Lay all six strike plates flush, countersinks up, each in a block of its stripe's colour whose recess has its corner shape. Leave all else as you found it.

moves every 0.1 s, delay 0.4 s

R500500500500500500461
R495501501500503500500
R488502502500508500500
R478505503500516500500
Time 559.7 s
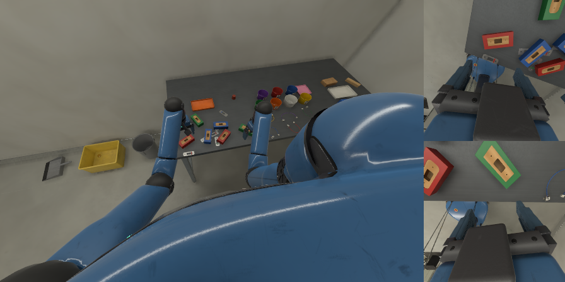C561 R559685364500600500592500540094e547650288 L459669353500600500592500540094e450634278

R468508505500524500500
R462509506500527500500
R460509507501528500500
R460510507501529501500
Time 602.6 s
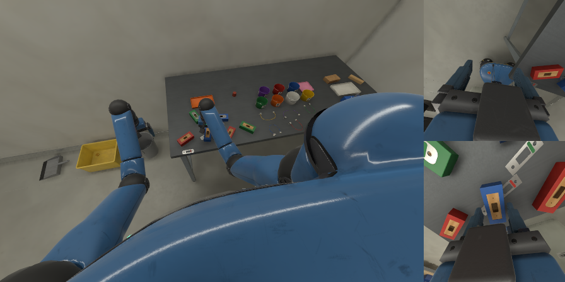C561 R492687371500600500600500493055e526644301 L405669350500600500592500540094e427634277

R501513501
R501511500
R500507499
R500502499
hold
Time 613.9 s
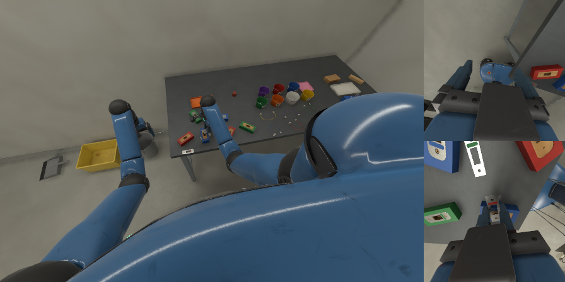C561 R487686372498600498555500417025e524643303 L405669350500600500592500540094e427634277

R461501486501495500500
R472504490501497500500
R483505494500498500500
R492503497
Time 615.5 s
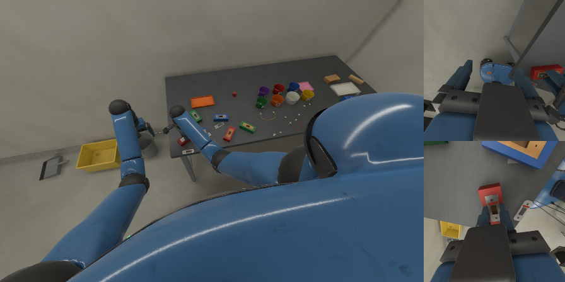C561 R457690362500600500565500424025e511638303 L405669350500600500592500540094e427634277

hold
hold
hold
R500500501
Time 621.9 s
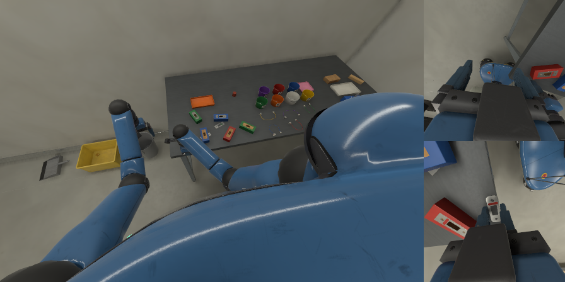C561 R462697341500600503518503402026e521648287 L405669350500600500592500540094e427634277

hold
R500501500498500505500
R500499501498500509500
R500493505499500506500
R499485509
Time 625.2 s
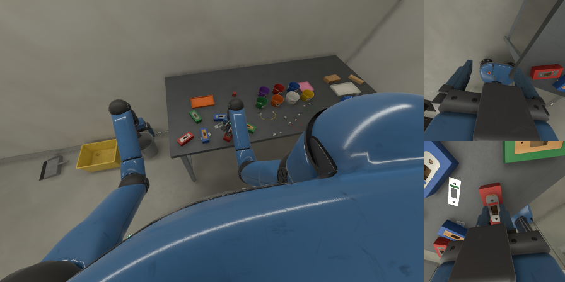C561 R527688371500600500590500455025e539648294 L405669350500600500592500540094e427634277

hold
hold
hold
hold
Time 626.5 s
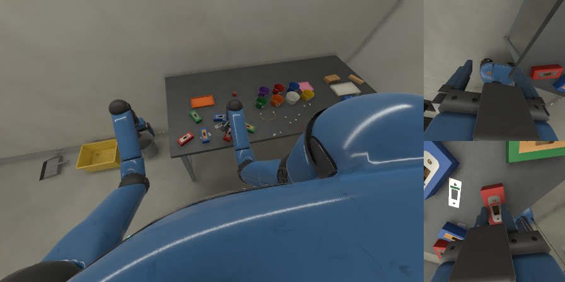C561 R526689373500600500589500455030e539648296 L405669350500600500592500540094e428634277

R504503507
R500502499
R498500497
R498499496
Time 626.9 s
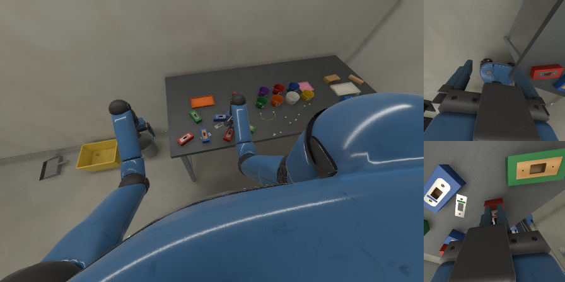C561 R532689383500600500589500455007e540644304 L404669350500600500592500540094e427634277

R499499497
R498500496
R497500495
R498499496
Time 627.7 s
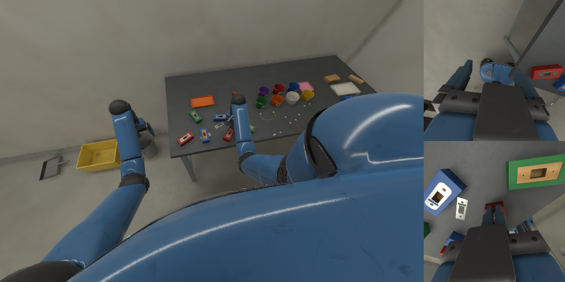C561 R531690381500600500589500455007e539645302 L405669350500600500592500540094e427634277

R498492501
R492490503500504500500
R485492506500510500500
R475496510500518500500
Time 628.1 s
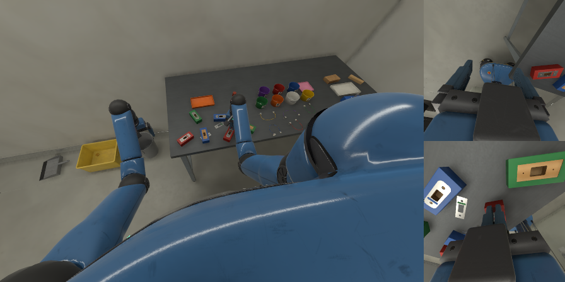C561 R531689381500600500589500455007e539645302 L405669350500600500592500540094e427634277

R466498514500524501500
R464500514500525501500
R467501513500523500500
R476503509500518500500
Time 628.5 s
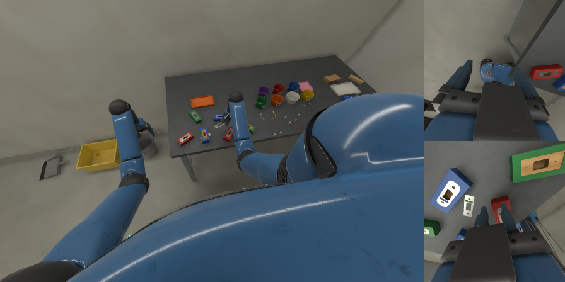C561 R525686384500600500581500441031e537643306 L404669350500600500592500540094e427634277

R486505505500511501500
R494504502
R499501501500501500500
hold
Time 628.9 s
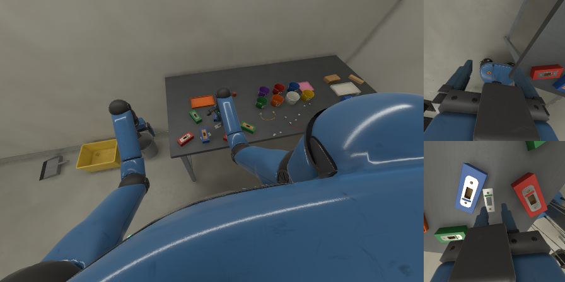C561 R511686389500600500557500418031e531639312 L405669350500600500592500540094e428634277

hold
R499508500
R499516500
R499519499
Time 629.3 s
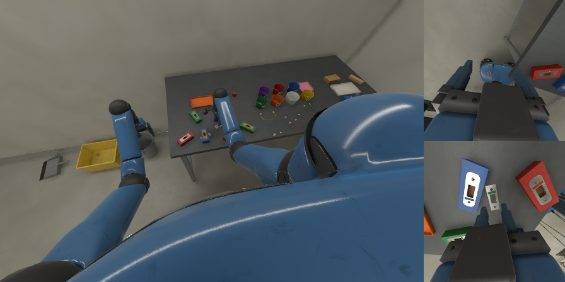C561 R509688390500600500553500415031e530638314 L404669350500600500592500540094e427634277

R500517499
R500513500
R500509500
R500504500
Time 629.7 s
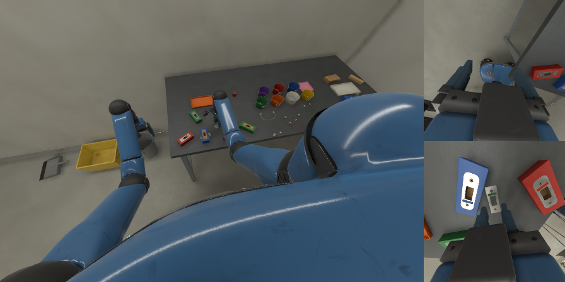C561 R509693390500600499553499415031e530639313 L405669350500600500592500540094e428634277

hold
hold
R500502500500500500497
hold
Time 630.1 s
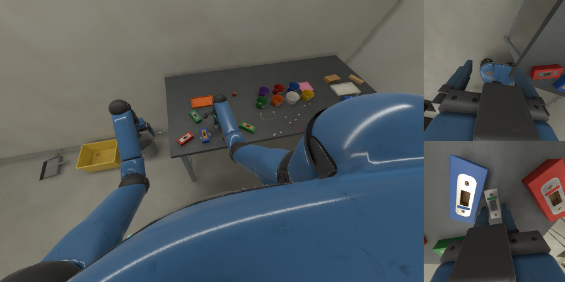C561 R509697390500600500553500415031e530639313 L405669350500600500592500540094e427634277

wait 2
R500502500500500500497
hold
R501502499500500500497
hold
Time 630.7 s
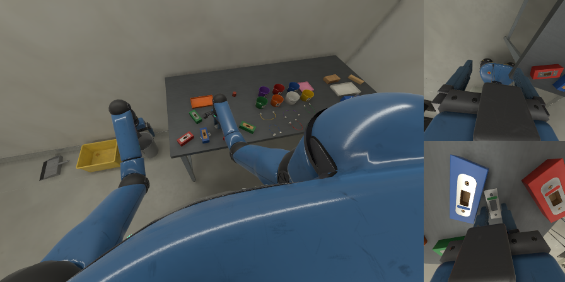C561 R509697390500600500553500415029e530639313 L405669350500600500592500540094e427634277

hold
hold
R497501498
R494501496500500501500
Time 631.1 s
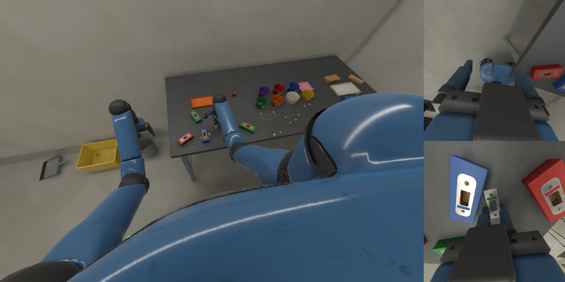C561 R509697390500600500553500415025e530639313 L405669350500600500592500540094e428634277

R495501496497500505500
R497499498495500508500
R499493499
R500485500 L500500500
R501477500501500498500
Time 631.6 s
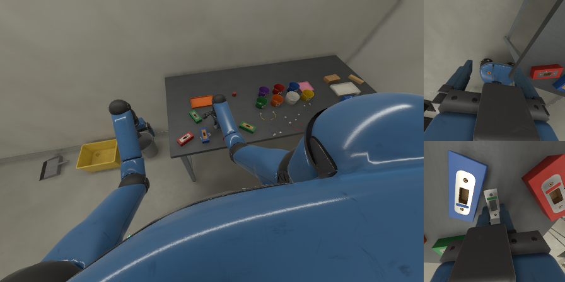C561 R507697389497600498553500415025e530639313 L404669350500600500592500540094e427634277

R503473500502501497500
R509480499502505497500
R518490498500511498500
R531497498500520499500
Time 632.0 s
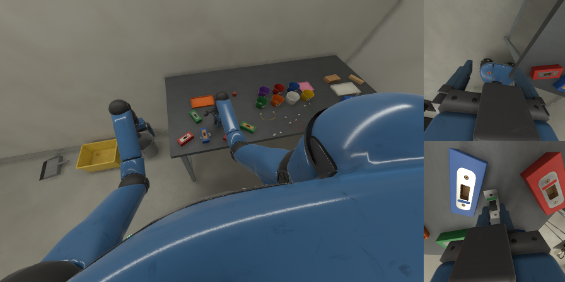C561 R507691389494600496553500415025e531639313 L405669350500600500592500540094e428634276

R542500498500528499500
R546500497500531499500
R546500496500531499500
R546500495500531499500
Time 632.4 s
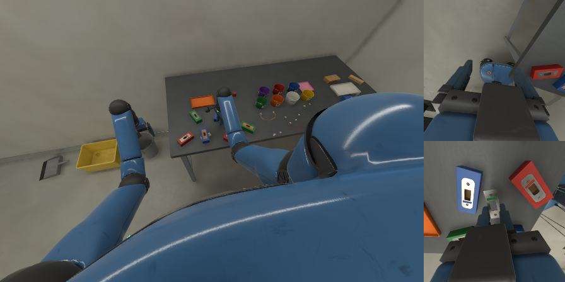C561 R516685388497600499537500407025e534640312 L405669350500600500592500540094e428634277

R545500496500530498500
R544500496500529498500
R540501497500526499500
R529504498499519499500
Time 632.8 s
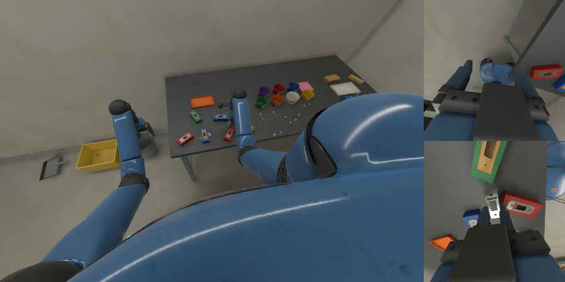C561 R536686387497600500489500401025e541642308 L405669350500600500592500540094e427634277

R517506498499511499500
R508504499500505499500
hold
hold
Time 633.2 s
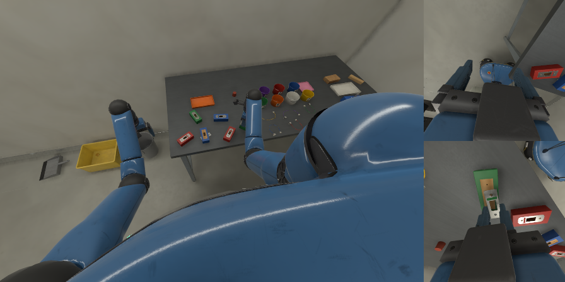C561 R553687385499600500452500412025e546643307 L405669350500600500592500540094e427634277

hold
R500503500
R500505501
R500505501
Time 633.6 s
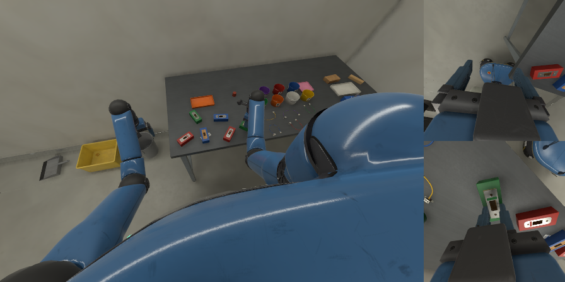C561 R555688385500600500448500414025e547643307 L405669350500600500592500540094e428634277

R500503500500500500505
hold
hold
hold
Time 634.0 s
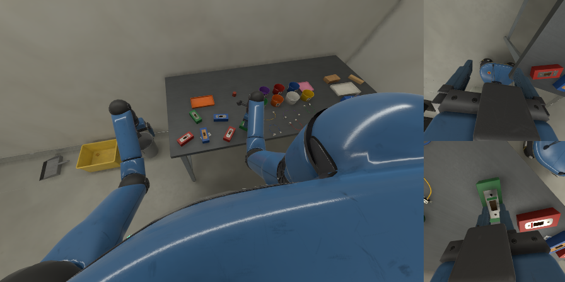C561 R555689386500600500449500414025e547643307 L405669350500600500592500540094e427634277

hold
hold
R505499497
R509499494
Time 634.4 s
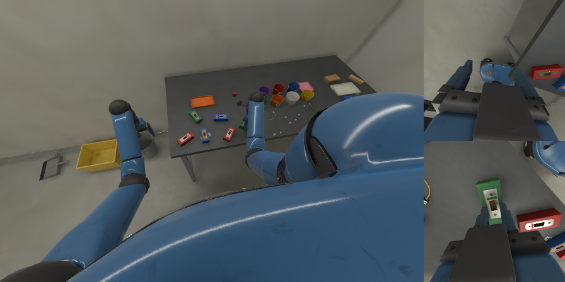C561 R555690385500600500449500414030e547643307 L405669350500600500592500540094e427634277

R508500496
R504500501
R502499503
R503499502
R506498496
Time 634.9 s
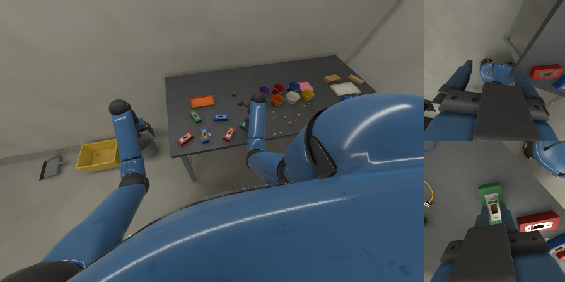C561 R558690384500600500449500414030e548644306 L405669350500600500592500540094e427634277

R512497489500500500479
R522498483
R528499482
R519502488
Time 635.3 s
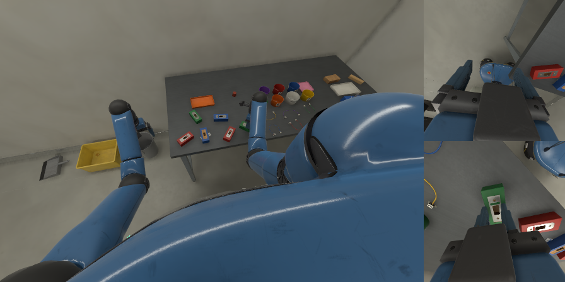C561 R559689384500600500449500414030e549643306 L405669350500600500592500540094e428634276

R507504496
R500502501
R497500502
hold
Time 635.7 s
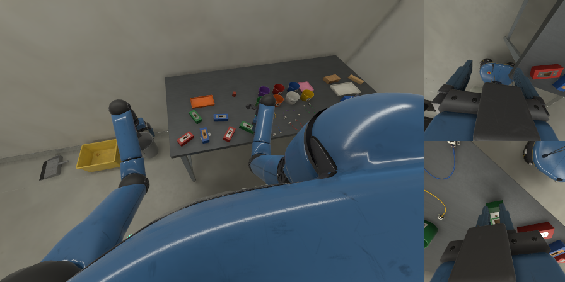C561 R569689378500600500449500414010e551645301 L404669350500600500592500540094e427634277

R497499501
R496499502
R495499503
hold
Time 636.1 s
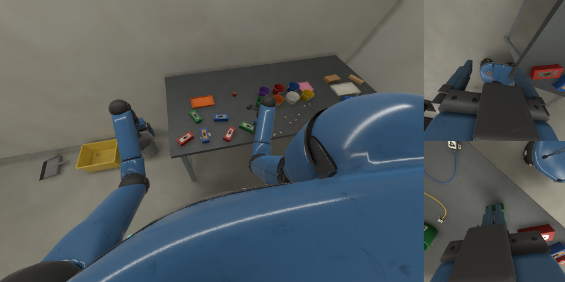C561 R568690378500600500449500414007e551645301 L405669350500600500592500540094e428634277

hold
hold
R499495500500500500540
R497491499500499500540
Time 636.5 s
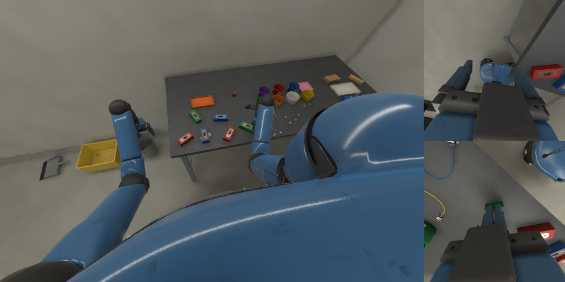C561 R567690379500600500449500414007e550645302 L405669350500600500592500540094e427634277

R492491499500494500540
R486493498500488500540
R475495497500480500500
R467498496500472500500
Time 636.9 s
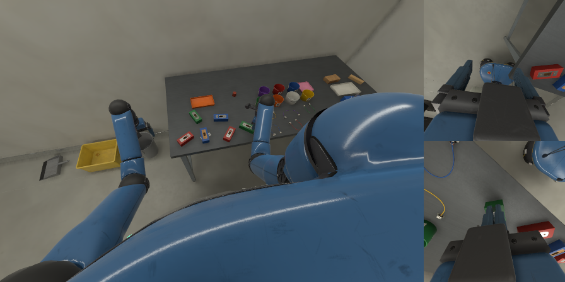C561 R566688379500600500449500414015e550645302 L405669350500600500592500540094e427634277

R464500495500469500500
R463500494500469500500
R463499495500469501500
R463499495500469501500
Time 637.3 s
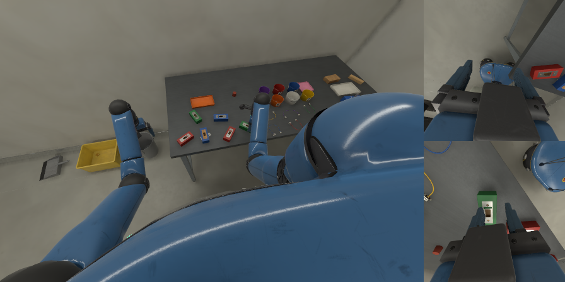C561 R556686378500600500477500403055e547646300 L405669350500600500592500540094e427634277

R463500495500469500500
R464500495500470500500
R464500495500470500500
R463500495500469500500
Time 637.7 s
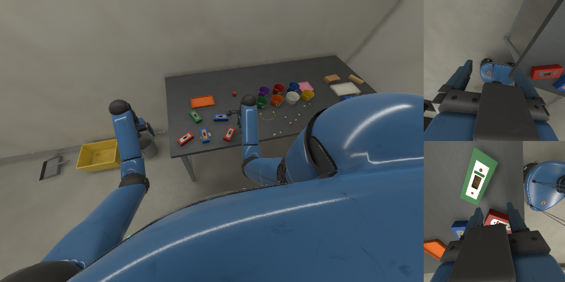C561 R539685376500600500526500403055e542647298 L405669350500600500592500540094e428634277

R463500495499469501500
R464499495499469501500
R464499495500469500500
R463500495500469500500
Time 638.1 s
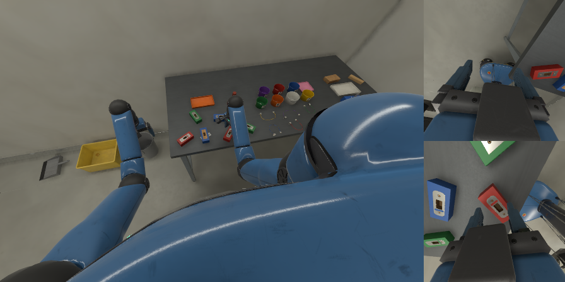C561 R522686373501600500568500426055e537647297 L405669350500600500592500540094e428634277

R463500495500469501500
R464499496500470501500
R466500496500471500500
R468501496500474500500
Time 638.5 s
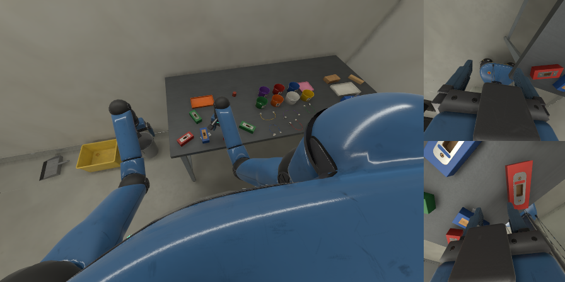C561 R506686371500600500594499467055e532646298 L405669350500600500592500540094e427634277

R477504497500481501500
R487506498500488501500
R494503499
R498500499500499500500
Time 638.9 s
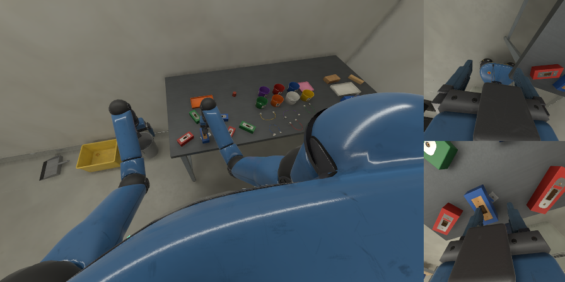C561 R489686369500600500599500514055e526644300 L405669350500600500592500540094e428634277

hold
hold
R500506500
R500513500
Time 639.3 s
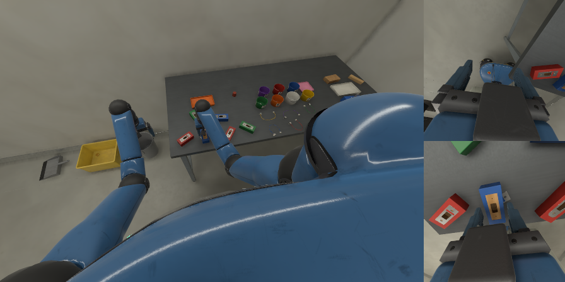C561 R487687369500600500598500522055e525644300 L405669350500600500592500540094e427634277

R500514500
R500511500
R500506500
hold
R500500499
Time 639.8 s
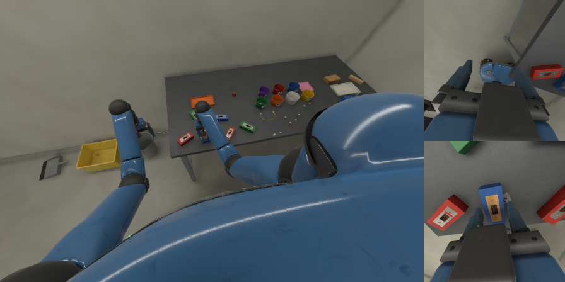C561 R487692369500600500598500521055e525644300 L405669350500600500592500540094e428634277

R500500499500500500486
hold
hold
hold
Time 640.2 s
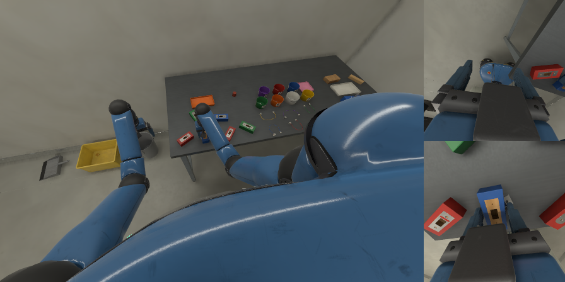C561 R487693369500600500598500521055e525644299 L405669350500600500592500540094e428634277

hold
hold
hold
R501499500501500500495
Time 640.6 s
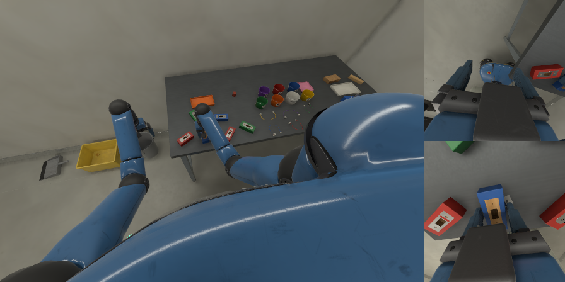C561 R487694369500600500598500521045e525645299 L405669350500600500592500540094e428634277

hold
hold
hold
R499497500
R500495500
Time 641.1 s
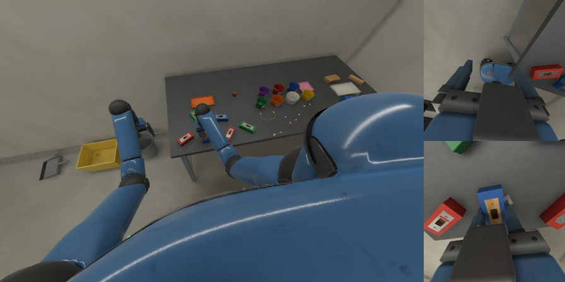C561 R487694369500600500598500521045e525645299 L405669350500600500592500540094e428634277

R505496502500499500500
R512498505
R517498507500498500500
R521499509500497500500
R523500509500497500500
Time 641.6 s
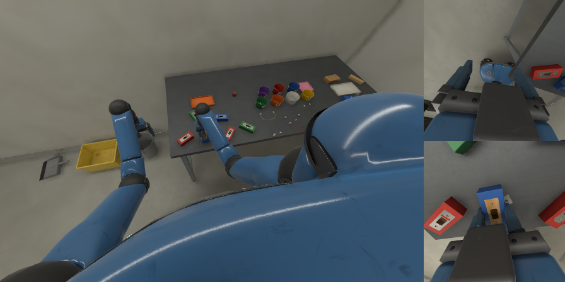C561 R488692369500600500597500522045e526645299 L405669350500600500592500540094e428634277

R523500509500498500500
R519500508500498500500
R513501506
R507503503
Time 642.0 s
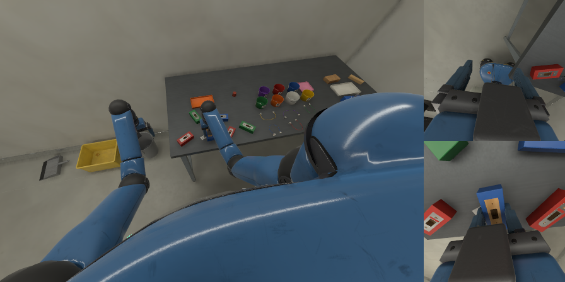C561 R496692373500600500597500526045e528645300 L405669350500600500592500540094e427634277

R502504501500500499510
hold
hold
hold
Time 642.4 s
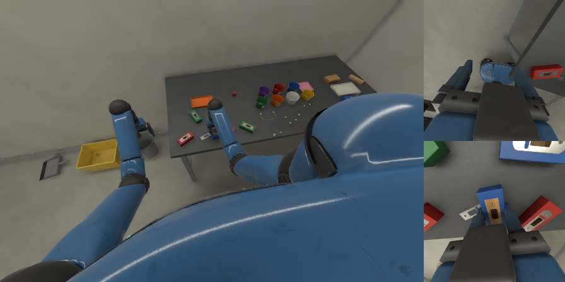C561 R503693376499600500596500527045e530645301 L405669350500600500592500540094e427634277

hold
R500500499
hold
hold
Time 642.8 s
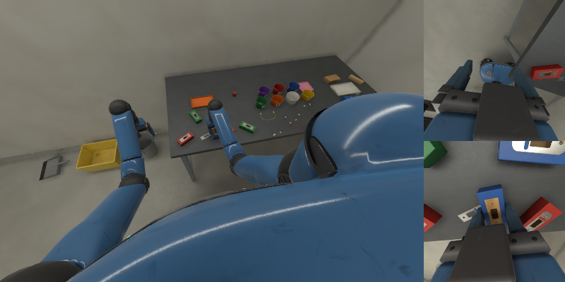C561 R503694376500600500596500528055e530645301 L405669350500600500592500540094e428634277

hold
R500486500
R500474500500501501478
R498479499500505501500
R496490498500511500500
R493496497500519500500
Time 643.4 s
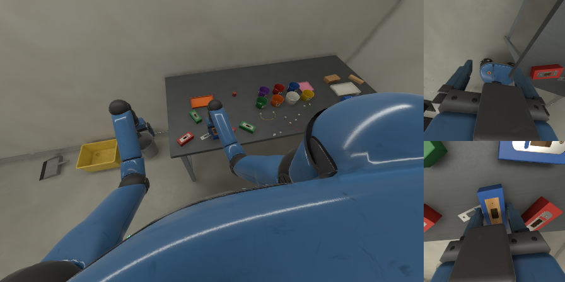C561 R503691375500600500596500528055e530645301 L405669350500600500592500540094e428634277

R490499495500526500500
R489500495500529500500
R489500495500530500500
R489500495500530500500
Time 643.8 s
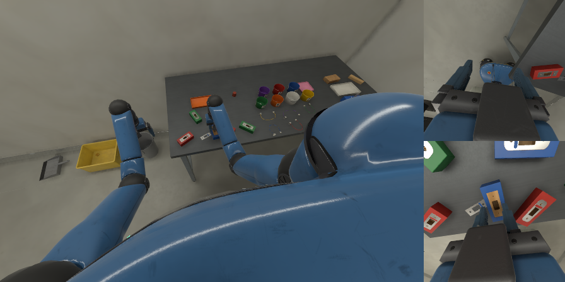C561 R500685374499600500600501505033e529644302 L405669350500600500592500540094e427634277

R489500494499529500500
R489499495499529500500
R489499495500529500500
R489500495501528500500
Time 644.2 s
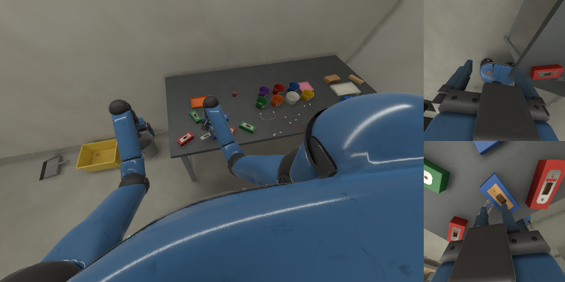C561 R496686373500600500594500465033e528644301 L405669350500600500592500540094e428634277

R490501496500525501500
R493504497500518501500
R496506498500511500500
R499504499500506500500
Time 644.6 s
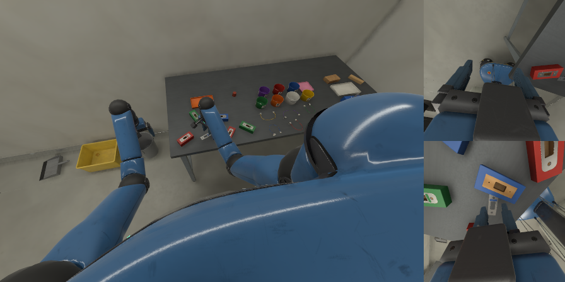C561 R491686370500600500569500428033e526644300 L405669350500600500592500540094e428634277

hold
hold
hold
R499508499
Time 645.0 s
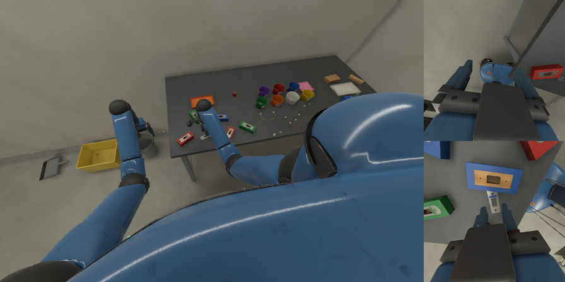C561 R489687369500600500553500415033e525644300 L405669350500600500592500540094e428634277

R499517500
R500519500
R500517500
R500513499
R500509499
